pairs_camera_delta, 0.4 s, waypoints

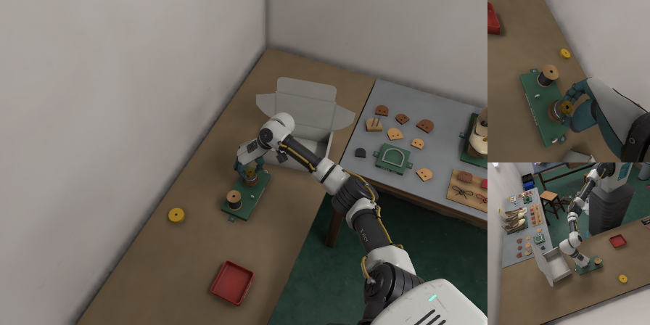R 23 32 1399, 5 58 82, -98 18 -7, 28, tips 14 25 124, 24 68 125, 6 68 126, -10 43 56, -22 42 51. Base. Camera 2051, -4 -58 -82

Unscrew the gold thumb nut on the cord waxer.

position x=+2 y=+0 z=+0 rotation rx=+1.2 ry=+19.2 rz=+27.2 grip=+7 thumb thumb_x=+0 thumb_y=-3 thumb_z=+0 index index_x=+0 index_y=+4 index_z=+0 middle middle_x=+0 middle_y=+3 middle_z=-1 ring ring_x=+0 ring_y=+0 ring_z=+0 little little_x=+0 little_y=+0 little_z=+0 | base forward=+0 left=+0 turn_left=+0.0
